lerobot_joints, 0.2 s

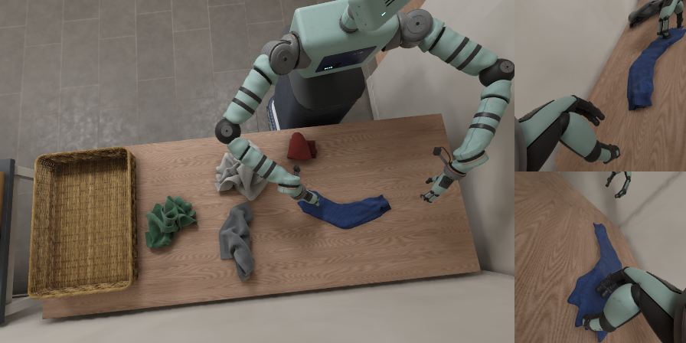R joints 59 63 -61 95 94 -47 2, 548 -202 16, 1 2 -100, 64 77 3, 39, tips 13 13 105, 18 65 105, 4 66 105. L joints 84 66 -74 87 104 -55 21, 618 214 141, -1 0 -100, -82 57 0, 45, tips 12 -10 105, 18 -68 105, 3 -68 105. Torso joints 212. Base. Camera 620 -420 1186, -19 3 -98, 22 98 -1
{"right_j1.pos": 58.9, "right_j2.pos": 63.4, "right_j3.pos": -61.1, "right_j4.pos": 95.3, "right_j5.pos": 94.1, "right_j6.pos": -46.7, "right_j7.pos": 2.4, "right_grip.pos": 49, "right_thumb_x.pos": 13.0, "right_thumb_y.pos": 13.5, "right_thumb_z.pos": 104.6, "right_index_x.pos": 18.1, "right_index_y.pos": 65.2, "right_index_z.pos": 105.3, "right_middle_x.pos": 3.6, "right_middle_y.pos": 65.9, "right_middle_z.pos": 105.3, "left_j1.pos": 84.1, "left_j2.pos": 66.0, "left_j3.pos": -73.5, "left_j4.pos": 87.4, "left_j5.pos": 104.1, "left_j6.pos": -54.9, "left_j7.pos": 20.7, "left_grip.pos": 56, "left_thumb_x.pos": 12.1, "left_thumb_y.pos": -10.4, "left_thumb_z.pos": 104.5, "left_index_x.pos": 17.9, "left_index_y.pos": -68.3, "left_index_z.pos": 105.5, "left_middle_x.pos": 3.0, "left_middle_y.pos": -67.9, "left_middle_z.pos": 105.5, "t1.pos": 211.6, "forward.pos": 0.0, "left.pos": 0.0, "turn_left.pos": 0.0}

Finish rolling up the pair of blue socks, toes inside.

{"right_j1.pos": 58.4, "right_j2.pos": 62.9, "right_j3.pos": -61.2, "right_j4.pos": 94.7, "right_j5.pos": 93.7, "right_j6.pos": -46.2, "right_j7.pos": 1.9, "right_grip.pos": 49, "right_thumb_x.pos": 13.0, "right_thumb_y.pos": 13.7, "right_thumb_z.pos": 104.6, "right_index_x.pos": 18.1, "right_index_y.pos": 65.8, "right_index_z.pos": 105.2, "right_middle_x.pos": 3.6, "right_middle_y.pos": 65.8, "right_middle_z.pos": 105.4, "left_j1.pos": 84.1, "left_j2.pos": 65.8, "left_j3.pos": -73.5, "left_j4.pos": 87.2, "left_j5.pos": 104.1, "left_j6.pos": -55.0, "left_j7.pos": 20.6, "left_grip.pos": 56, "left_thumb_x.pos": 12.3, "left_thumb_y.pos": -10.3, "left_thumb_z.pos": 104.5, "left_index_x.pos": 17.9, "left_index_y.pos": -68.5, "left_index_z.pos": 105.5, "left_middle_x.pos": 3.1, "left_middle_y.pos": -67.5, "left_middle_z.pos": 105.4, "t1.pos": 211.5, "forward.pos": 0.0, "left.pos": 0.0, "turn_left.pos": 0.0}
